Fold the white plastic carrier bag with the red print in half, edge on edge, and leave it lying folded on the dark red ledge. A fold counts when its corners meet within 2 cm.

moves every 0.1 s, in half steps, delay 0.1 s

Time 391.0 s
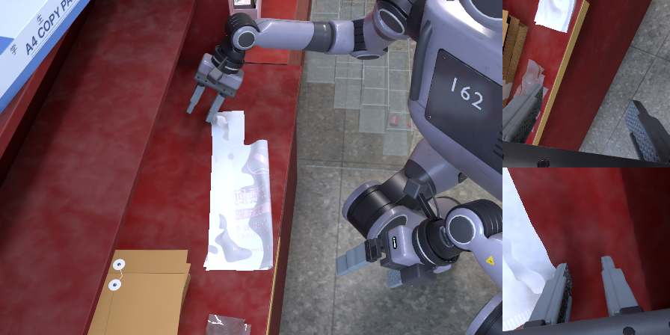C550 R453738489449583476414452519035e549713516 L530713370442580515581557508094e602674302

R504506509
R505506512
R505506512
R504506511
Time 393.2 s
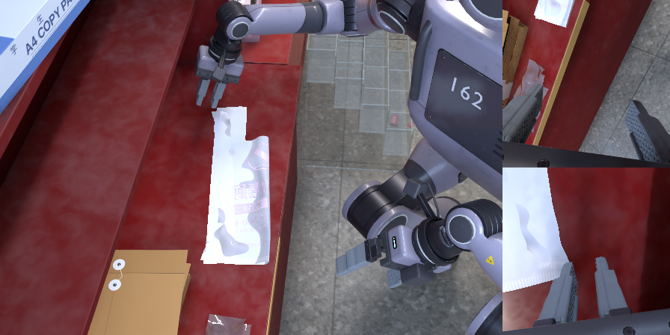C550 R458735494465594494407465488023e541701525 L530713370442580515581557508094e602674302

R509504509524482487500
R509504509524482487500
R509506509527482487500
R509508509527482487500e470464512
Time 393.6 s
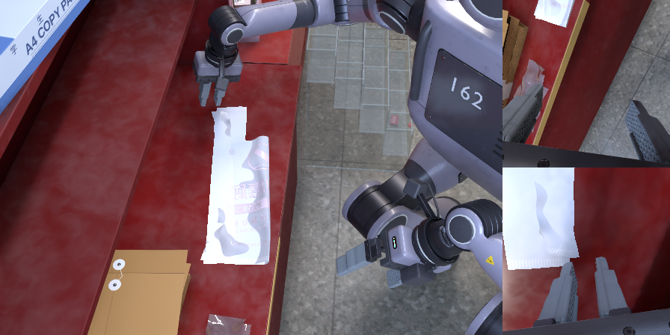C550 R459735496474596507407477471023e535695527 L530713370442580515581557508094e602674302

R507510508526482488500
R509512509526482488500
R507510508526482488500
R508510506524482487500
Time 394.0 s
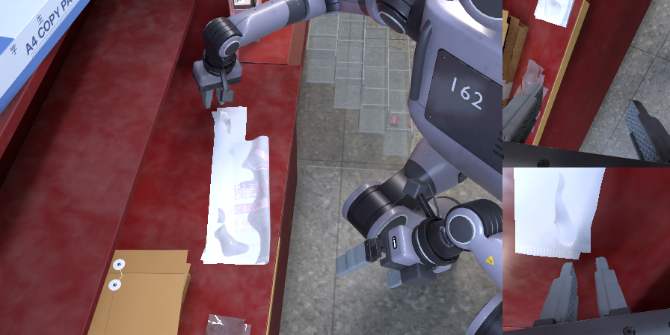C550 R461737498480596521410490458023e530690529 L530713370442580515581557508094e602674302

R504506504515490492500
hold
hold
hold
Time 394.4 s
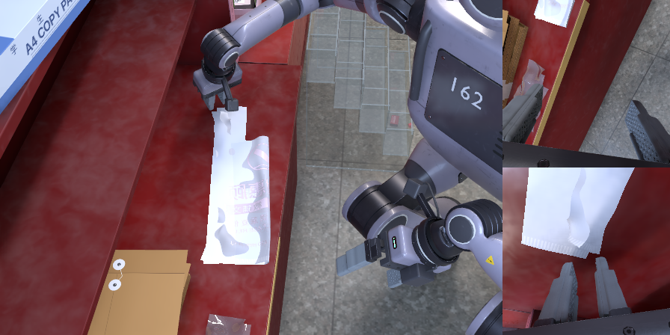C550 R462739499484594530413501450023e526686529 L530713370442580515581557508094e602674302

R500504496
R501508494
R500510496
R499508497
R499508497
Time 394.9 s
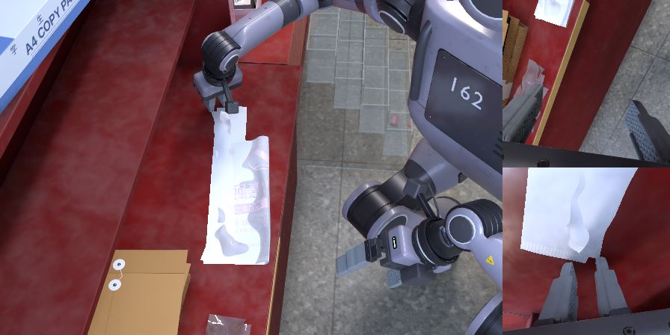C550 R462740498484594530413501450023e526686528 L530713370442580515581557508094e602674302

R501508498
hold
hold
R502506501501500498491
hold
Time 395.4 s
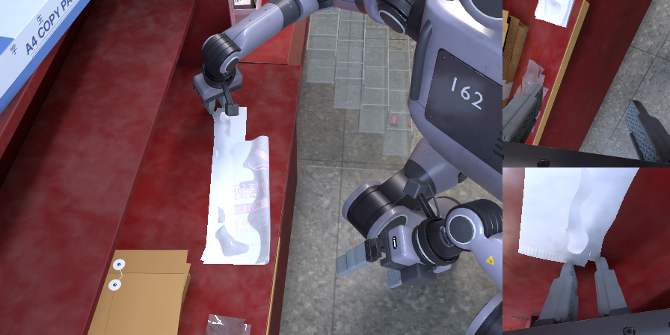C550 R462741497483594530413500450023e525687528 L530713370442580515581557508094e602674302

hold
R502506501498500499500
hold
R502506501501500498497
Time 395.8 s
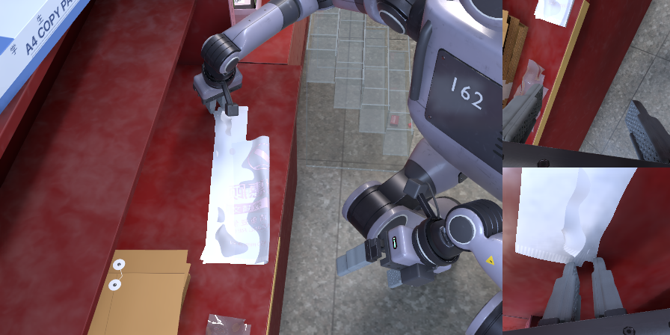C550 R462741497483594530413500450014e526687528 L530713370442580515581557508094e602674302

R502506501501500498500
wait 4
R504506502501500498503
hold
hold
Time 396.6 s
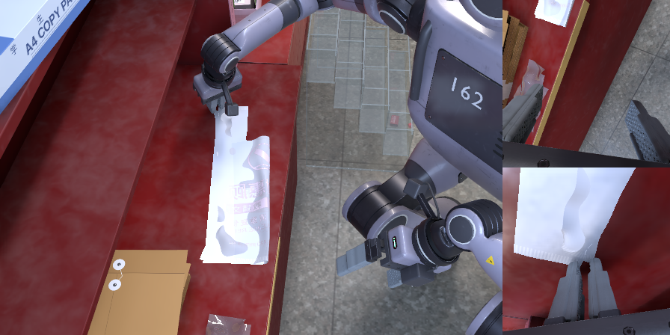C550 R462741497483594530413501450011e525687528 L530713370442580515581557508094e602674302

hold
R502506501
hold
hold
R500500500500500500500
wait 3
R500502500500500500509
hold
hold
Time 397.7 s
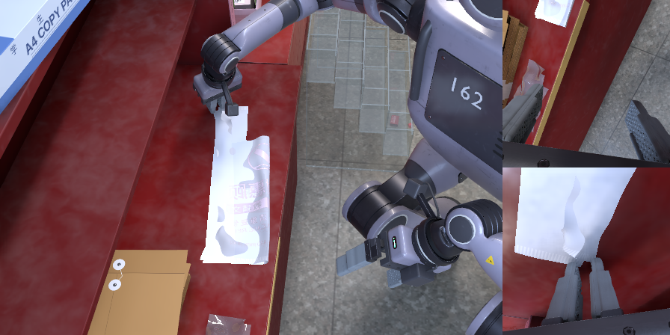C550 R462741497483594530413501450014e525687528 L530713370442580515581557508094e602674302

hold
hold
hold
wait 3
R502504501496500503500
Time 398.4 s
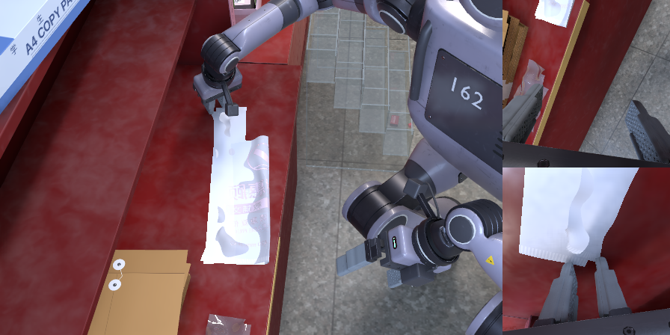C550 R462741497483594530413501450023e525687528 L530713370442580515581557508094e602674302

R502508501495500506500
R502508501494500508500
R502508501496500507500
hold
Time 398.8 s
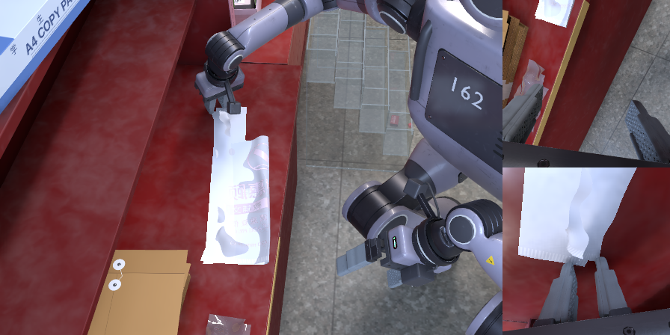C550 R462741497478594527413495450023e529688529 L530713370442580515581557508094e602674302

hold
hold
R500510500502500496500
R500510500504500491500
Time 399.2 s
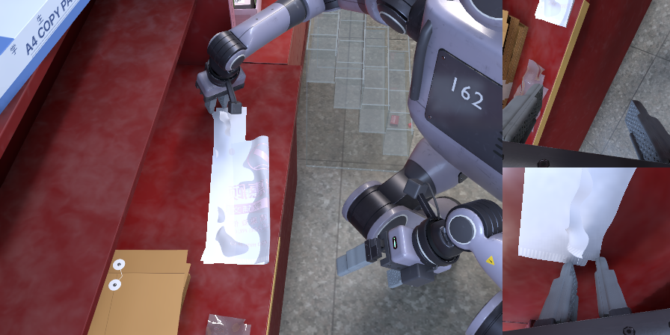C550 R462741497478594527414495450023e529688529 L530713370442580515581557508094e602674302

hold
R502510501
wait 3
R502510501501500498500
hold
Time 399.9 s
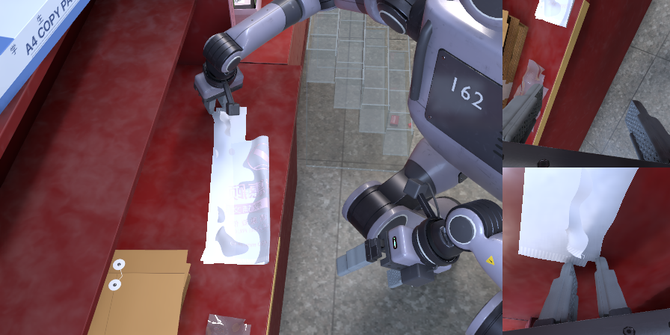C550 R462741497482594529413499450023e526687528 L530713370442580515581557508094e602674302

hold
R502510501498500499490
hold
hold
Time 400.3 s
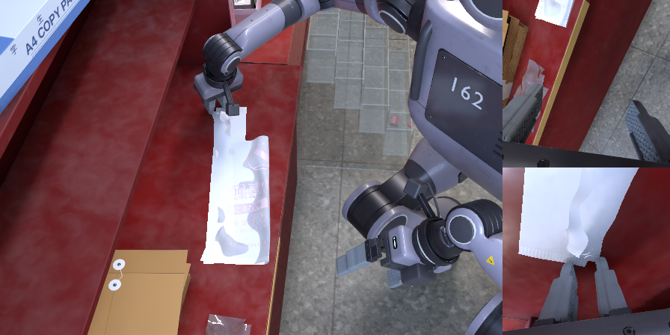C550 R462741497482594529413499450023e526687528 L530713370442580515581557508094e602674302

hold
hold
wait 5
R502504501
R502498501
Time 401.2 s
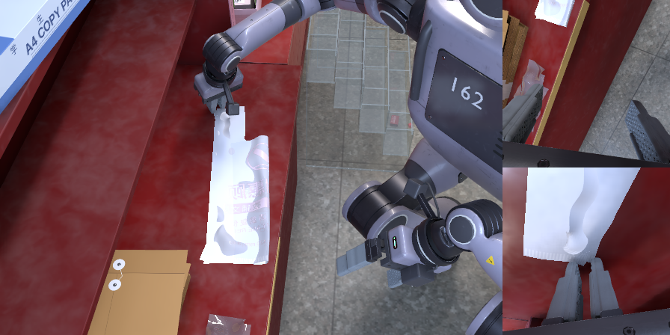C550 R462741497482594529413499450014e526687528 L530713370442580515581557508094e602674302

R500492500
R498486499
R503480495
R509476491
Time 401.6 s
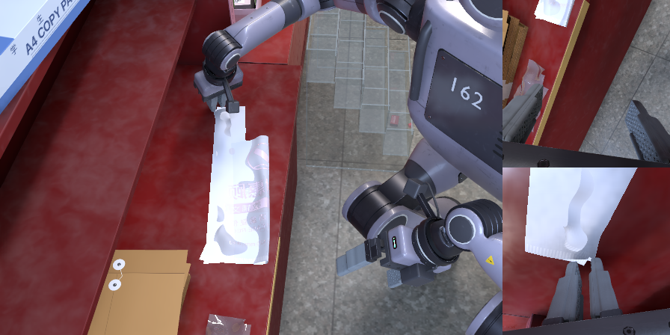C550 R462738497482594529413499450013e526687528 L530713370442580515581557508094e602674302

R514476485
R518478478
R516482477
R513488482
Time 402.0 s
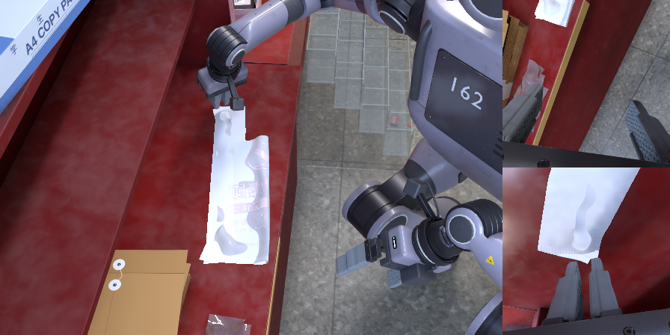C550 R465734494482594529413499450013e526687528 L530713370442580515581557508094e602674302

R507494490
hold
R500500500
hold
R500500500500500500540
R505496498496504503540
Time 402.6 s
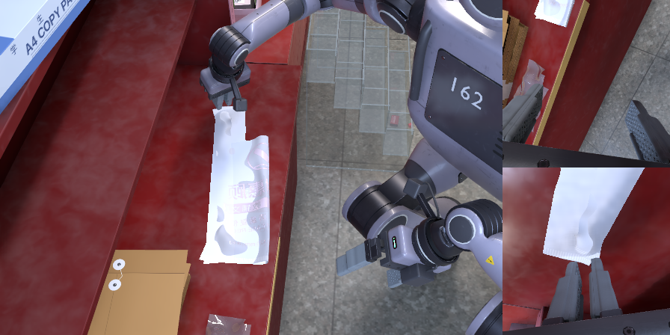C550 R466733492482594529413499450013e526687528 L530713370442580515581557508094e602674302

R511492496491510509540
R515486496484516514540
R518482496480520517540e549530504
R521480495478522518540e555532503
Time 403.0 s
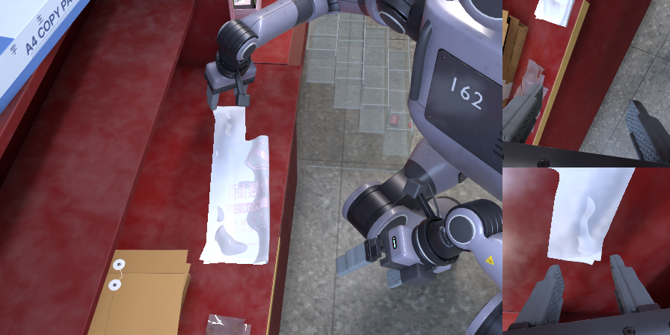C550 R469731491478595523410489458053e530690528 L530713370442580515581557508094e602674302

R521480493477522520500
R521480493477522520500
R521480495479522521500
R520478496479522519500
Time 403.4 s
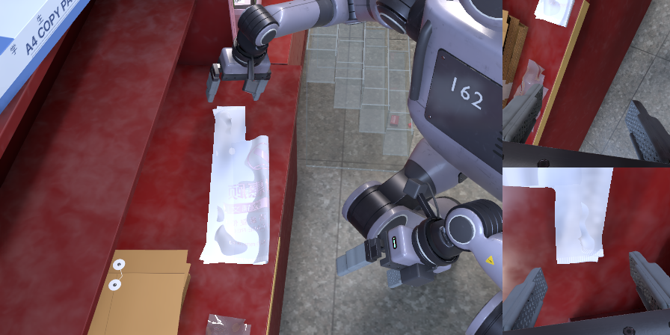C550 R473726490467594512408470476093e542698528 L530713370442580515581557508094e602674302

R521478497479522519500
R521480495479520519500
R519482494479520519500
R515484496482516513500
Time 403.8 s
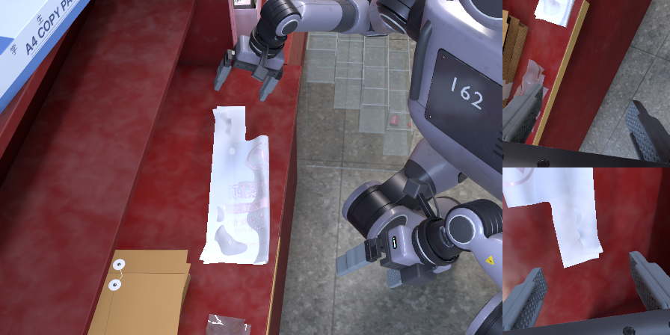C550 R478721489454588503411454498093e557706523 L530713370442580515581557508094e602674302

R510488498488512510500
R504494500
hold
R500500500500500500500
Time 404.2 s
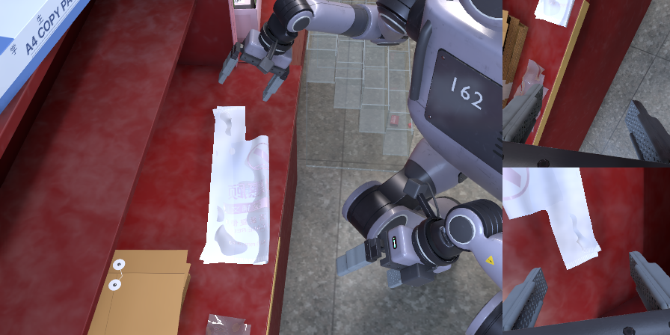C550 R479720489450586501414450505093e561708521 L530713370442580515581557508094e602674302

hold
hold
hold
hold
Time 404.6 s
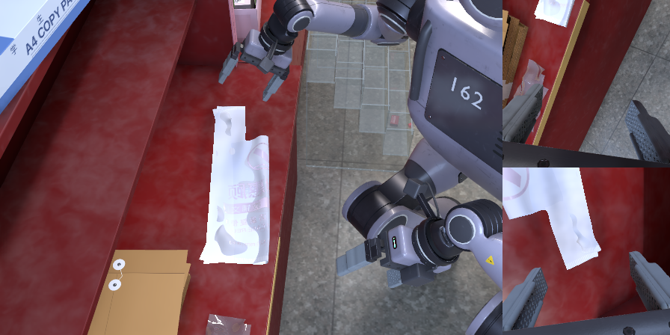C550 R479720489450586501414450505093e561708521 L530713370442580515581557508094e602674302

hold
hold
hold
hold
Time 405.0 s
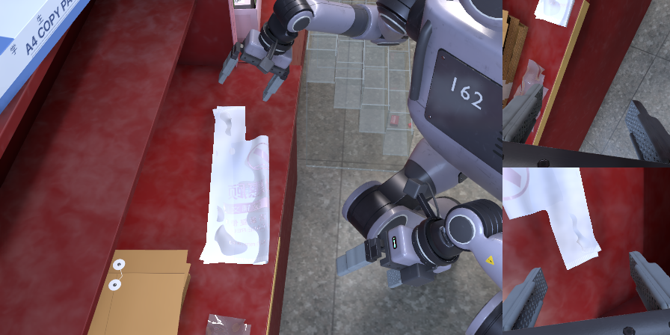C550 R479720489450586501414450505093e561708521 L530713370442580515581557508094e602674302

done
